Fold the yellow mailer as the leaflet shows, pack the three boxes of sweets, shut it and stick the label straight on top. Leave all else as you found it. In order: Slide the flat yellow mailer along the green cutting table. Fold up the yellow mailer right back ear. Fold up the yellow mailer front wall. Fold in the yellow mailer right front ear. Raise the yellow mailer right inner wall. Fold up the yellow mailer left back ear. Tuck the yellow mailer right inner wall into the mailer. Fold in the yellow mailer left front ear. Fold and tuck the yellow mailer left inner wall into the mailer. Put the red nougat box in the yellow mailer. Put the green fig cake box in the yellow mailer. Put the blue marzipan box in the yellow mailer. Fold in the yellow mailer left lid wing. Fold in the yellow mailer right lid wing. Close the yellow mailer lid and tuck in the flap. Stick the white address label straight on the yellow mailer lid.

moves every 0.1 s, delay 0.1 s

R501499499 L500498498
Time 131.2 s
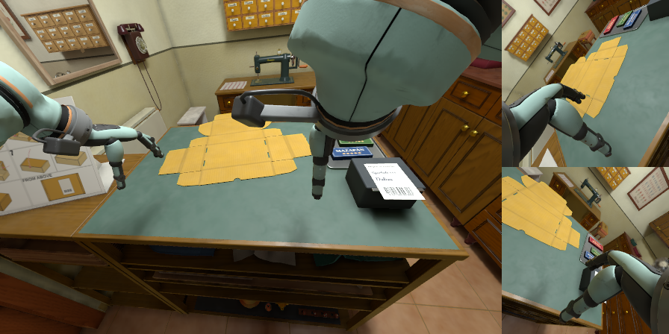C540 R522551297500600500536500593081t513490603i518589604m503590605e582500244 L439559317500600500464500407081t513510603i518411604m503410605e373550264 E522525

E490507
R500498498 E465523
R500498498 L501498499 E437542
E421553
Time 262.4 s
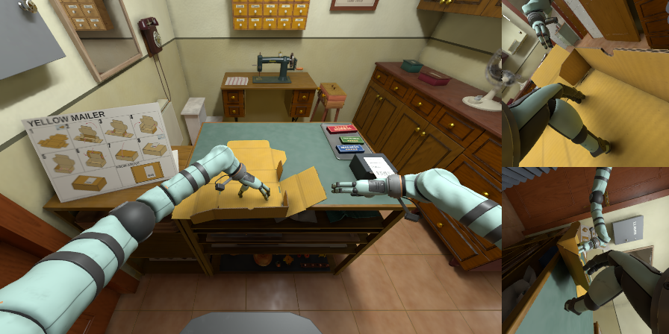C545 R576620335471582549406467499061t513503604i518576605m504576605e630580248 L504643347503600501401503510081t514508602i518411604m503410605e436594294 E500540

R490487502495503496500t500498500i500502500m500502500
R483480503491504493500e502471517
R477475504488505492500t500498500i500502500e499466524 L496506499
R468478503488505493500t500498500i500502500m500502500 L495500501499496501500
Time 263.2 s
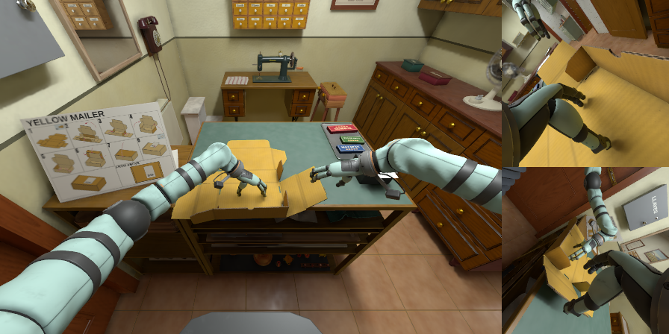C545 R555609336489595529402484515068t513499604i518580605m504580605e627564264 L501639349501600500400501500076t516505603i518412604m504422606e432593294 E500540

R444502495492504501500t500498500i500502500m500502500 L465483512503486490500t498498501i500504501m499495499
R445505496492505502500t500498500i500502500m500502500 L461488513503487489500
R445507496493505502500t500498500m500502500 L460490514504488488500t499496500m500502500
R446508495493505502500t500498500i500502500m500502500 L460490514504487487500t500499500i500501500m500499500
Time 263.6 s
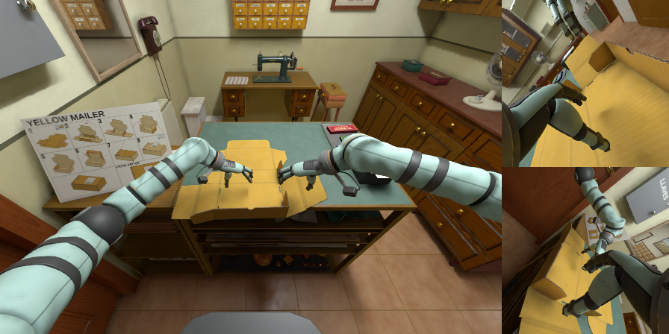C545 R531611334490598517404487523073t513497604i518582605m504582605e616567279 L488631355513599505403514479077t513506605i518416606m503416606e419594290 E500540

R447508495493505503500t500498500m500502500 L460490513504487488500t500492501i500504501m500502500
R450508498494506503500t500498500i500502500m500503500 L460491513504488488500t500499500i500501500
R455510501495508502500t500498500 L461492513505488488500t500496500i500503500m500504500
R466515507497512502500t500498500i500502500m500502500 L463495514505487488500i500502499m500504500
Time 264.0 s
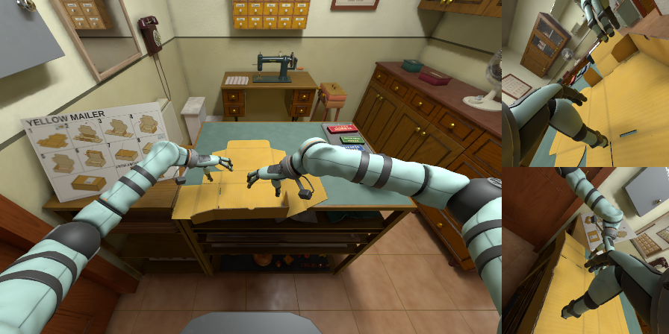C545 R508615333488599507406487532078t512494604i518585605m504584605e601572291 L471627362530594515414533462070t513500605i518419606m503418605e409598282 E500540

R478519511499514501500t500498500m500502500 L467500515505488488500t500498500i500505500m500504500
R488524510500514501500i500502500m500502500 L471509517507488488500t500497500i500503500m500505500
R494529506501513501500t500498499m500502500 L476517518508489489500i500504500m500505500
R498532502501511501500i500502499m500502500 L484521515506492492500t500497500m500505500
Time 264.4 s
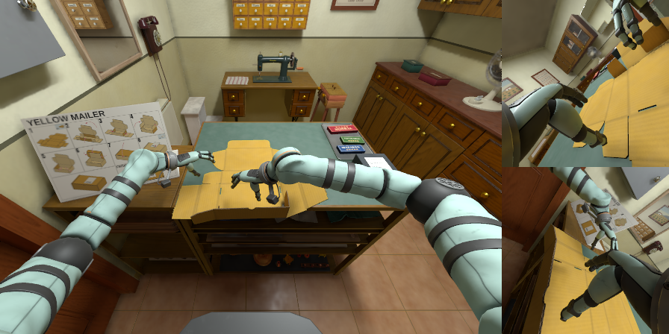C545 R497623337488599506414487549081t512492604i518587605m503587605e590578295 L456627370543585530430552451064t513499605i518423606m503422605e407603276 E500540

R500532500501509501500 L493522509504494496500t500497500i500503500
R501525498501507501500t500498500m500502500 L499518503502497498500i500503500m500502500
R501516498501505501500 L502512500i500501500
R501509498501503502500 Lt500489500i500506500m500505499
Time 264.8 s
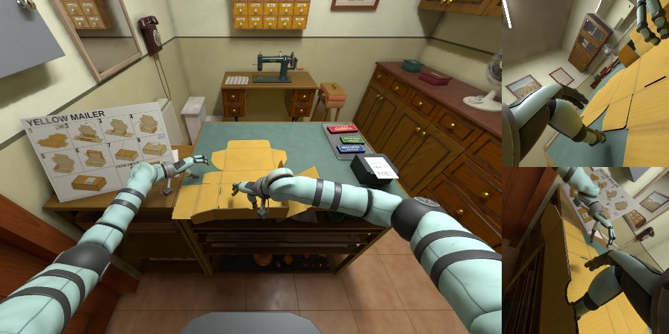C545 R495637338488599509422485561081t512490603i518586605m503589605e587589291 L451636375547579539439561449056t513495605i518426606m503427606e413608276 E500540

R501504498502501503500 Lt500501500i500501500m500501500
R501503499504500504500 Lt500497500i500502500m500502500
R501503499505500506500 L501499499t500504499i500499499m500498500
R501503499504500505500
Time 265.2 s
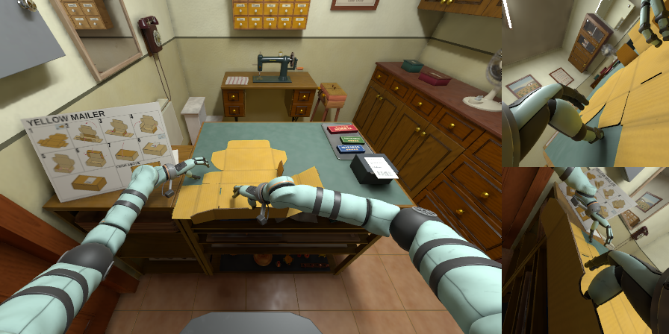C545 R495640338484598513424480562081t512489603i518585605m503590605e588594289 L452638375547579539439561449050t513492605i518429606m503430605e415608276 E500540

R501503499503500503500 Li500499500
R501502499502500502500t501501501
hold
Rt501502501
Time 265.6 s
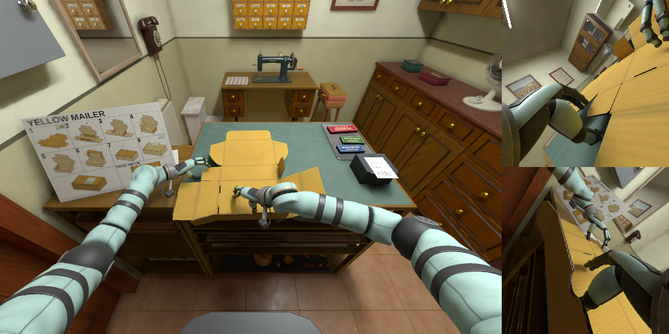C545 R495641338479596517426473561081t512488603i518585605m503590605e589597286 L452638375547579539439561449052t513493604i518428605m503428605e415608277 E500540

Lt499502500
Rt501502501 L501498499
R500501500499500499500 L504498499
R500502500498500497500 L507499499t499502501
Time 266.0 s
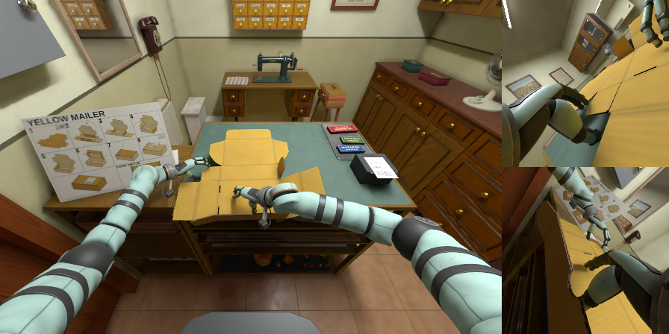C545 R495641338479596517426473561081t512489603i518585605m503590605e589597286 L452638375547579539439561449053t513493604i518428606m503428605e415608276 E500540

R500502500497500496500t501502501 L510500500
R500503499496500495500 L513500500
R500503500496500495500t501502501 L513501500t501501500
R500502500495500495500 L509501499
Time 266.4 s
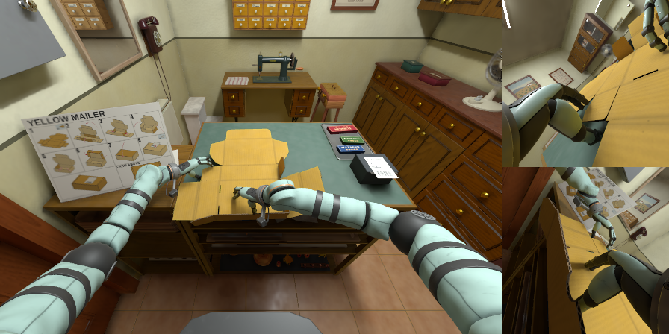C545 R495642338485598512424481562081t512490603i518585605m503590605e587595289 L456638376547579539439561449053t511493605i518428606m503428605e416609277 E500540

R500502500494500493500 L505501499t502502500
R500502500493500491500 Lt503502500
R499502500492500491500m500499500
R500501501493499491500t502500500m500498501 L502500499t504503500
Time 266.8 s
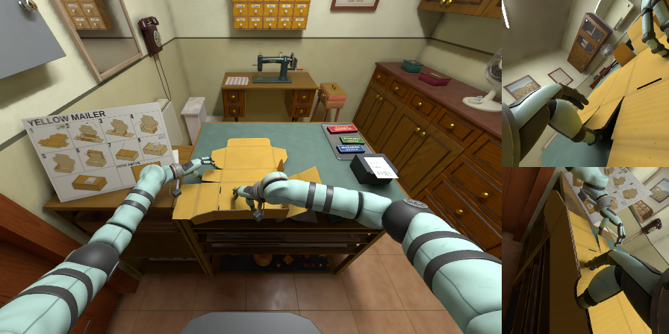C545 R495643338496600503423495563081t512491604i518585605m503591605e583590294 L458638376547579539439561449052t511493605i518428606m503428605e417609277 E500540

R501502501495497494500i500504499m501498501
R502503501497494497500t500498499i500505498 Lt504503500
R504504503498489498500m501497502 Lt505503500
R505504504498485498500i500501500
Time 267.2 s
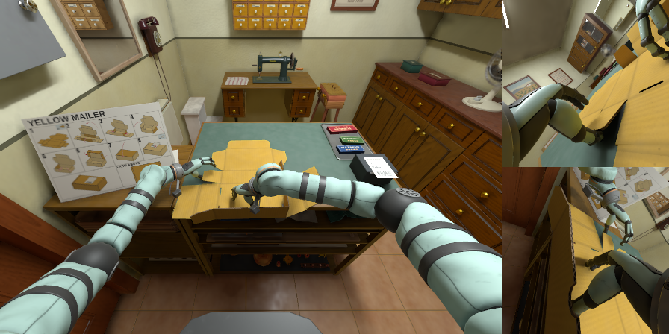C545 R495642339503600497420504560081t514491604i518588605m503591604e579586297 L458638376547579539439561449052t511493605i518428606m503428605e417609277 E500540

R505504505498483498500t499499500
R504504505499483498500 Lt505503500
R504504505499483497500m501498502
R504504506498482497500
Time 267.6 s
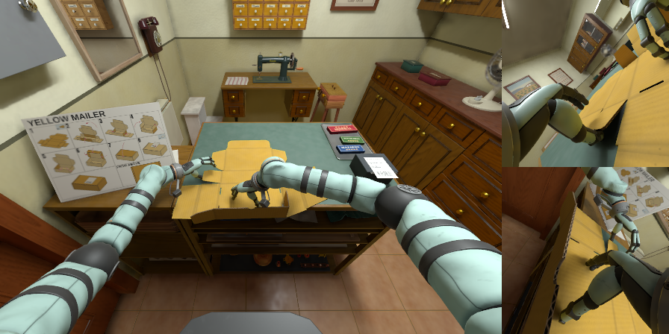C545 R497642341504600499408504539081t513489603i518589604m503589605e579584297 L458638376547579539439561449053t512493605i518428606m503428605e417609277 E500540

R503505506498482498500
R503506505499483499500
R503507504499484500500
R503509503499487501500m501501501
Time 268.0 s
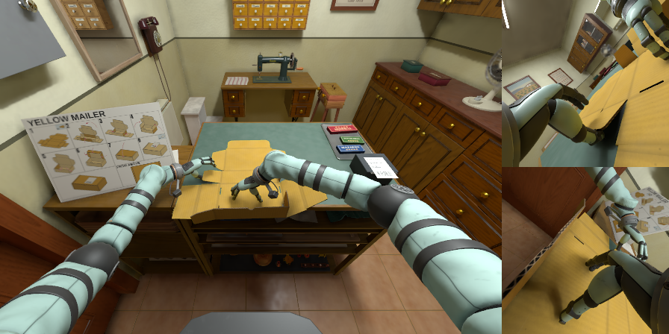C545 R498642345504600500401504514081t513489603i518589604m503588605e575585298 L458638376547579539439561449053t513493604i518428606m503428605e417609277 E500540

R502510501499492501500
R502511500500496500500
R501510499499498499500
Rm501501502
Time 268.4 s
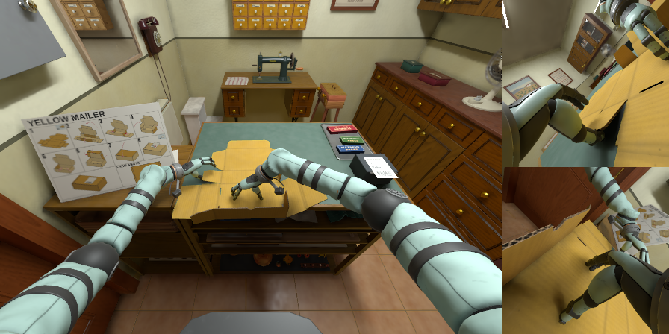C545 R498643346497600501400497502081t513489603i518589604m503588605e573588297 L458638376547579539439561450053t513494604i518428606m503428605e417609277 E500540

R500509498m501502502 Lt504502500
Rt500501500
L501501500500500500500t502501500i500502500m500503500
Rm502503501 L501500499501502501500t500501500i500504500m500505500
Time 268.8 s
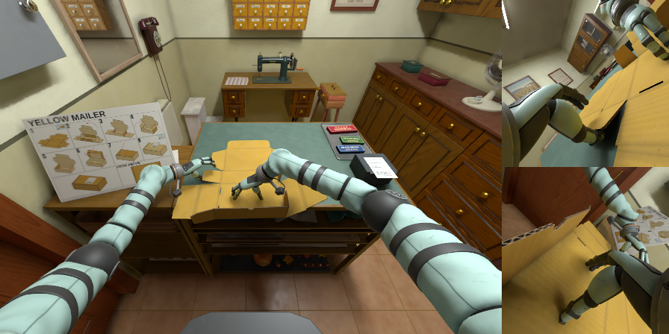C545 R498643347497600500400497501081t513489603i518589604m503588605e573588297 L458638376547579539439561450053t513494604i518428606m503428605e417609278 E500540

L502499498501504502500t499500500i500504500
L503497497502507504500i500504500m500505500
Rt500501501 L503495496503509506500i500505500m500505500
L504493496503510507500i500505500m500505500
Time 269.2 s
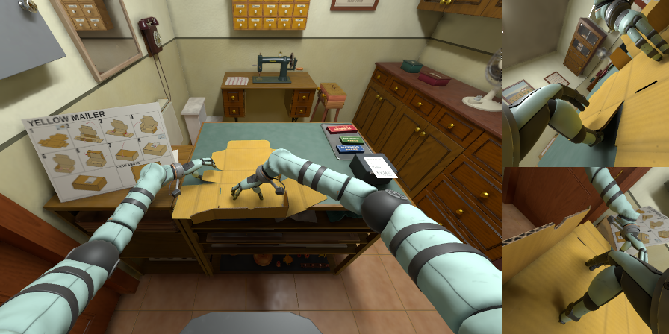C545 R498643346497600500400497501081t513489603i518589604m504590605e573588297 L459638375546580538433560455049t511494604i518432606m503433605e417608279 E500540

Rt500502501 L505492496503510508500i500505500m500505500
Rt500503501m500500502 L506492497503510508500i500506500m500505500
L507491497503509509500i500506500m500505500
Rm500499502 L507491497502509510500t501499500i500506500m500505500
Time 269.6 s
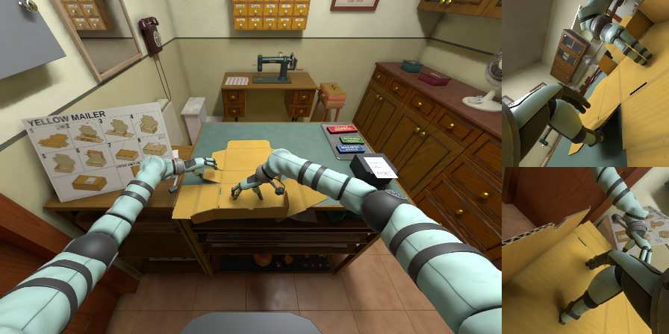C545 R498643346497600500400497501081t513489603i518589604m504592605e573588297 L461635373542584535421553469043t511495604i517438606m503439605e416604282 E500540

L506492497502509511500i500506500m500505500
Rm500498501 L507494498502509512500i500506500m500505500
L508494498502508513500i500506500m500505500
Rm500497501 L508495498502508513500i500506500m500505500
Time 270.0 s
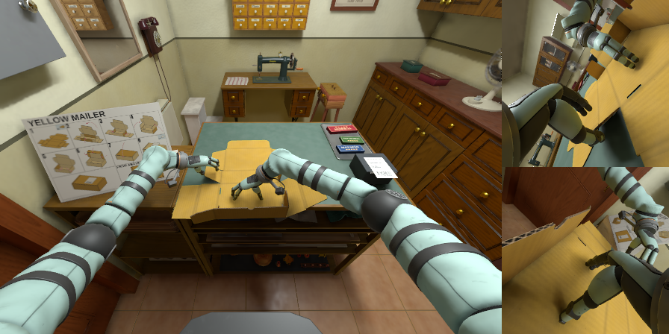C545 R498643346497600500400497501081t513489603i518589604m504592605e573588297 L464632372532589533410539483037t512495604i517446606m503445605e416600285 E500540

Rt500503500 L507496498502508512500i500506500m500505500e502486510
Rm499497502 L507497499501506511500i500507499m500505500
Rm499496502 L506497500501504510500i500507499m500505500
Rt500505501 L505498500501503508500i500506500m500505500
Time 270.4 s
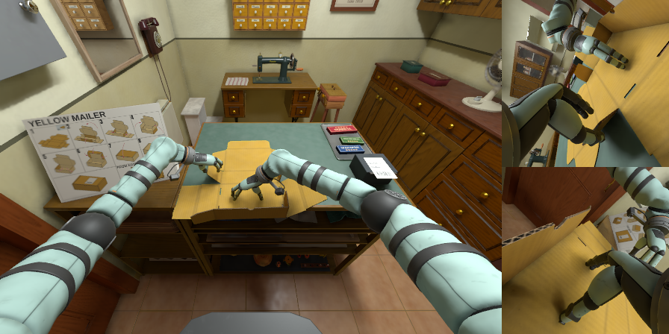C545 R498643346497600500400497501081t513488602i518589604m504591605e572588297 L467631371519593533403522494030t512494604i517453606m503451605e416596289 E500540

Rt500505501 L504499501501502507500m500505500
Rt501506502m500495503 L504499501500501507500t500492500i500502499m500501499
Rt501507502 L503499501500501507500t501481499i499508496m500503498
Rt501508502m500494503 L503499500501501505500t502469494i499515492m501506496
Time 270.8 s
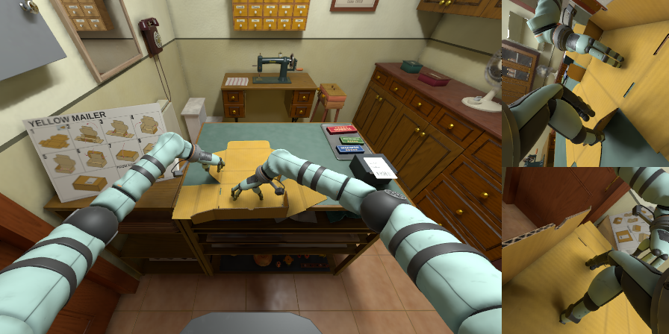C545 R498643346497600500400497501081t512489602i518589604m503592605e572588298 L468631372509594534401510497024t513494604i517458605m503456605e418593291 E500540

Rm500494502 L502499500501501503500t503465489i498518489m501509495
Rt501507501 L501500500500501502500i499512491
Rt501506501m500493502 Lt503474489i497518489m500510497
Rt501505500 Lt503474489
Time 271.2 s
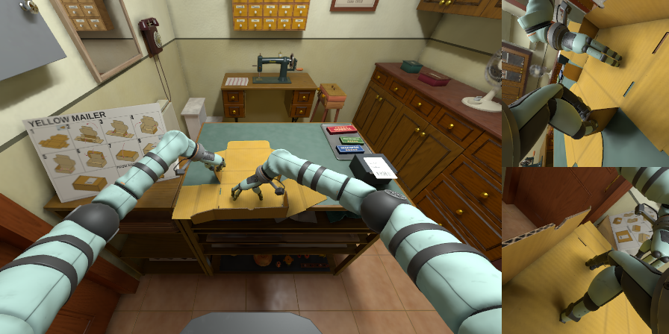C545 R498643346497600500400497501081t513490603i518589604m504592605e572588298 L469631372504594534400504499000t513475603i517465602m505464600e418592292 E500540

Rt500503500m500493502 Li497519488m500508498
Rm500492502 Lt503471487
Rt501504501
hold
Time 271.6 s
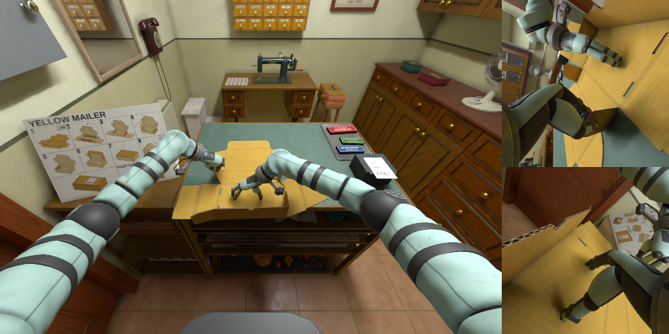C545 R498643347497600500400497501081t513491602i518589604m503591605e572588298 L469631372504594534400504499000t513477603i517467602m504467602e419592292 E500540

hold
Rm500492502
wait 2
L500500499502500500500
L500499497505500500500
L500499494509500500500m501506496
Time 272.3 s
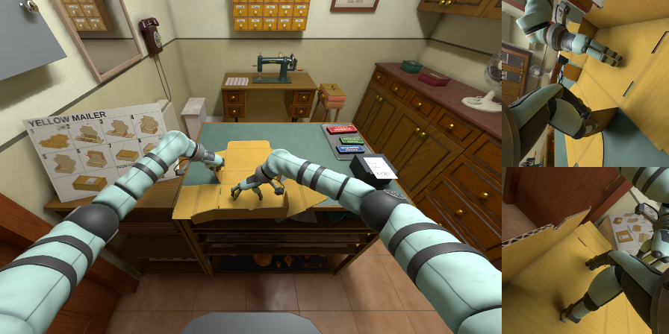C545 R498643346497600500400497501081t513490603i518589604m504590605e572588298 L469631372504593537400504499000t513477603i517467602m504467602e418592291 E500540

L500498491513500500500
Rm499491503 L500498488515500501500
L501499487517500501500
L501500486517500500500
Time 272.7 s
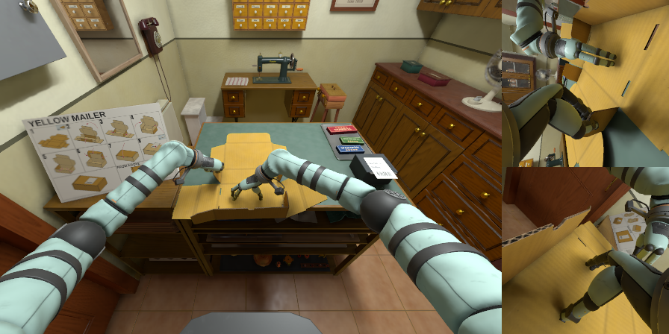C545 R498643346497600500400497501081t513490603i518589604m504590605e572588297 L470630368503584555400503500000t513477603i517467602m504467602e412598284 E500540

L501500485517499500500
L501502484517499500500m501507495
L501503483516499500500
L502505482514497501500
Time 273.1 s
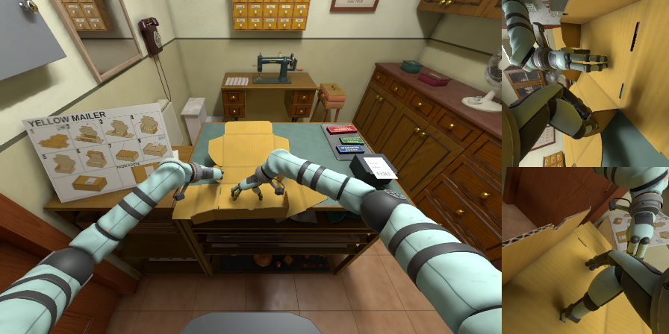C545 R498643346497600500400497501081t513491603i518589604m503590605e572588297 L470630363502567574400503500000t513477603i517467602m504467602e407607274 E500540

L502507482512496501500
Rm500490502 L503508484508496500500
Rt501504501 L502507488505497500500
L501504493502498500500i497516489m501508494
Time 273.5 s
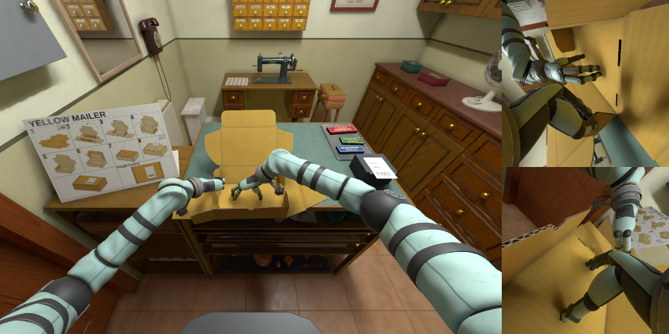C545 R498643346497600500400497501081t513491603i518589604m503590605e572588298 L471632357498554584400502496000t512477603i517468601m504467602e407615263 E500540

L500502497
hold
hold
hold
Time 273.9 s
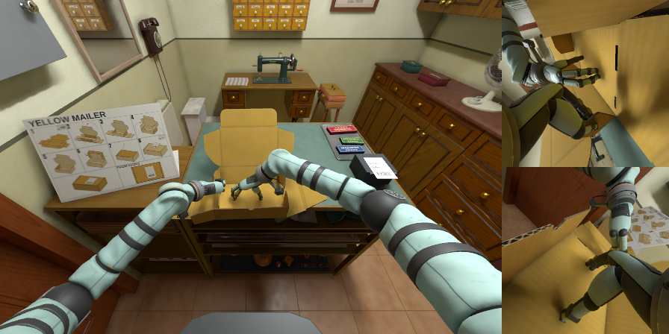C545 R498643346497600500400497501081t513490603i518589604m503590605e572588298 L471632356497553585400502495000t512477603i517468602m504467602e408617260 E500540

hold
hold
hold
Rm500490503 Lt506470487m501509494
hold
hold
hold
hold
hold
Lm501510493
Rm500489502
hold
hold
hold
hold
hold
hold
hold
hold
hold
Lt507470486m501511492
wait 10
Lt507470487i497515490
hold
hold
Rm499489502 Lm501512491
hold
hold
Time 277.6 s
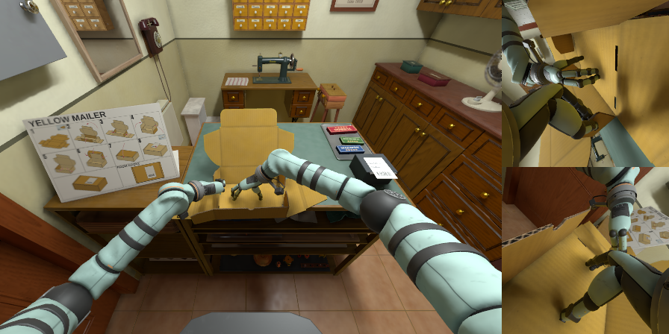C545 R498643346497600500400497501081t513490603i518589604m503590605e572588298 L471632356497553585400502495000t512477604i517468601m504467602e408617260 E500540

hold
hold
hold
hold
hold
Rm500488503
hold
hold
hold
Lt508470486m502512490
hold
hold
hold
hold
hold
hold
Rm500488502
hold
hold
Li498514491m502513490
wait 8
Li498513491m502513488
hold
hold
hold
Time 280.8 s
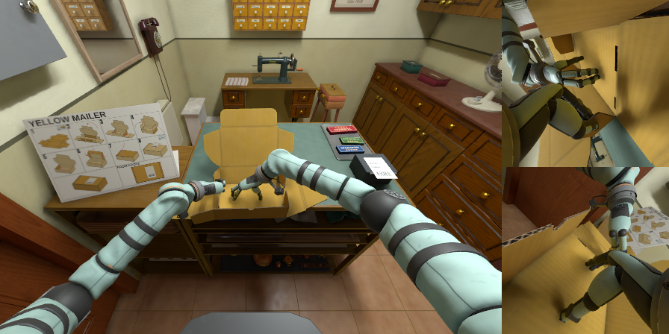C545 R498643346497600500400497501081t513490603i518589604m503590605e572588298 L471632356497553585400502495000t513477603i517468601m504467601e408617260 E500540

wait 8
Rm501489502
hold
hold
hold
hold
hold
Rm500489503 L500501498497498499500
L501501498494497499500
L502502497491496498500t509469487i498513492m502515488
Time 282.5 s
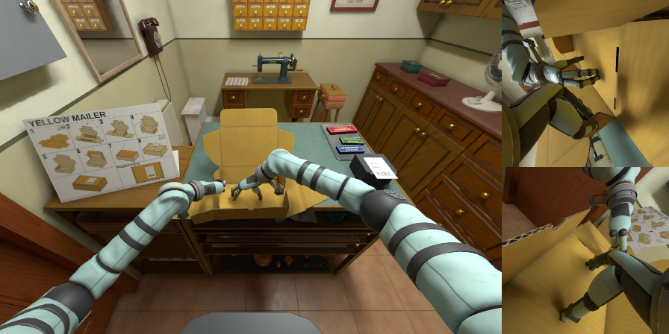C545 R498643347497600500400497501081t513490603i518589604m504590605e572588298 L471632356496555583400503494000t513478604i517468601m504467601e408617260 E500540

L503503496488495497500
L503504496485495497500
L503504497485495497500
Rm500488502 L503505498485494497500t509467485i498510493m502514489
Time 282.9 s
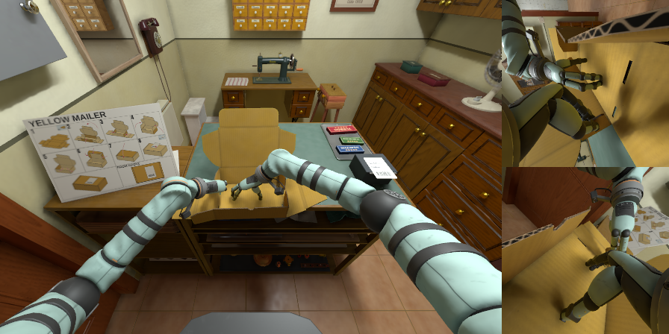C545 R498643347497600500400497501081t513491603i518589604m503590605e572588298 L473633354494568573401504488000t513479604i516470600m504468600e410617263 E500540

L503505498485494496500
L503505498486493495500
L503504500486492495500
L503504501487491495500i498509494
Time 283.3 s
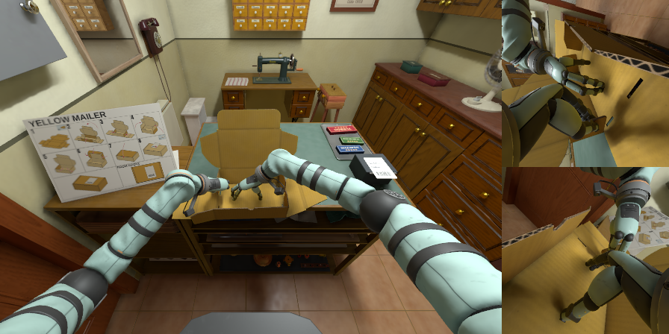C545 R498643347497600500400497501081t513491603i518589604m503590605e572588298 L474635353492582557403506478000t512479604i516470600m504467600e413616267 E500540

L503505501488490494500
L503505501488490494500e512503504
L503505502488490494500
L503505502488490493500
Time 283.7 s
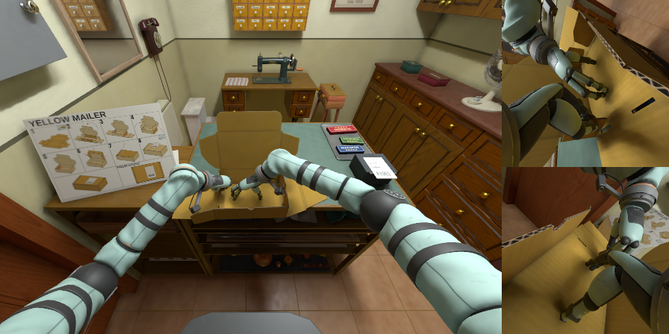C545 R498643347497600500400497501081t513491603i518589604m503590605e572588298 L476636353492591542407508465000t511479604i516470600m504467601e417616270 E500540

L503504502489490493500
L502504503490490493500
L502504503491489492500
L502504503492488492500
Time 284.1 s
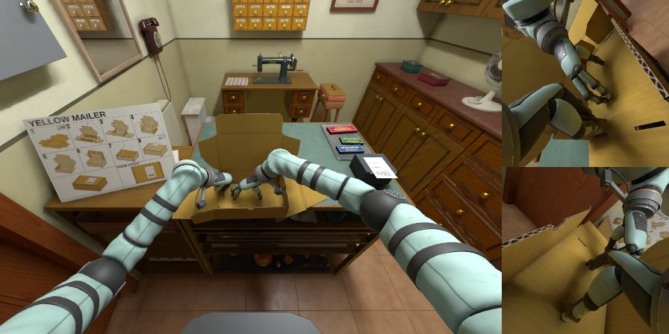C545 R498643347497600500400497501081t513491603i518589604m503590605e572588298 L478637353497596527414511451000t511479604i516470601m504467601e421615272 E500540

L502504504493488491500
Rt502504501 L502504504494489491500
L502505504494489492500
L501504503494491493500t512467485m502515487
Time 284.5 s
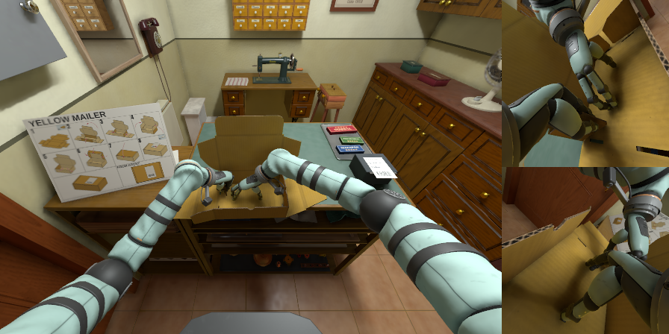C545 R498643347497600500400497501081t513491603i518589604m503590605e572588298 L480638354505598518424516436000t511479604i517469601m504467601e424617272 E500540

L500504502496494495500
L499504501498496497500
Rm501488502
L499503500499499499500
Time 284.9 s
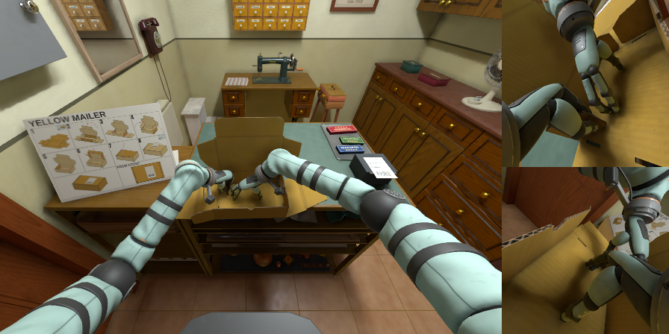C545 R498643347497600500400497501081t513491603i518589604m503590605e572588298 L481638355509598515430517430000t511478604i517469601m504466601e426617272 E500540

hold
hold
hold
hold
Rm500487502
hold
hold
hold
hold
hold
Lt513467485m502516487
hold
hold
Rm501487503
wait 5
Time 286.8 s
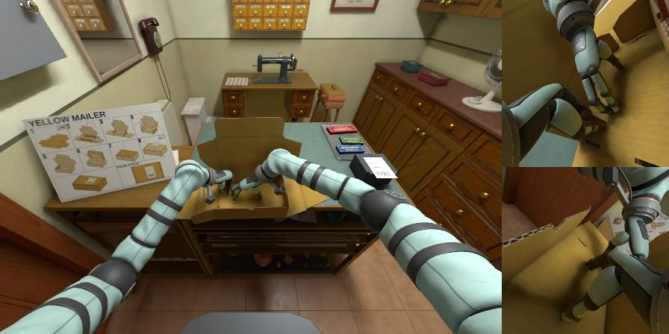C545 R498643347497600500400497501081t513491603i518589604m503590605e572588298 L481638355509598515430517431000t512478604i517469601m504466601e426617272 E500540

hold
Rm500487502
hold
hold
Rt502504500 Lt514467484
hold
hold
hold
Rt501503501
hold
hold
hold
hold
hold
hold
hold
hold
Rm501488502
hold
hold
hold
Rt500503500
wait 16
Lt515467484m502517486
hold
hold
hold
